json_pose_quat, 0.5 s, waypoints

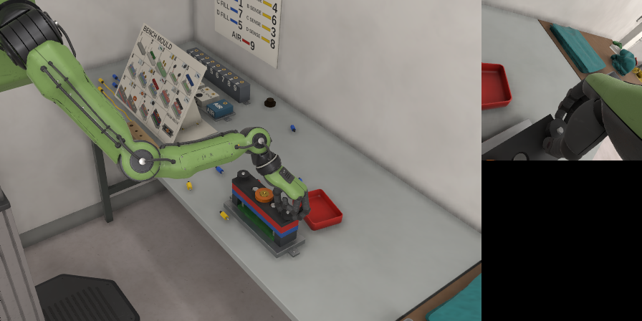R 520 -529 120, -6 -5 -100, 48 -88 2, 28, tips 22 21 124, 22 65 123, 5 65 121, -10 40 63. Base. Camera -232 -1293 1085, 49 63 -60, 80 -60 2
{"arm": {"position": [0.520, -0.529, 0.120], "rotation": [0.019, 0.969, 0.245, -0.033], "gripper": 0.028, "thumb": [0.022, 0.021, 0.124], "index": [0.022, 0.065, 0.123], "middle": [0.005, 0.065, 0.121], "ring": [-0.010, 0.040, 0.063]}, "base": [0.000, 0.000, 0.000]}

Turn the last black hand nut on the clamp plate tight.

{"arm": {"position": [0.516, -0.526, 0.118], "rotation": [0.049, 0.937, 0.338, -0.073], "gripper": 0.044, "thumb": [0.011, 0.017, 0.124], "index": [0.024, 0.076, 0.125], "middle": [0.006, 0.076, 0.125], "ring": [-0.010, 0.040, 0.066]}, "base": [0.000, 0.000, -0.001]}
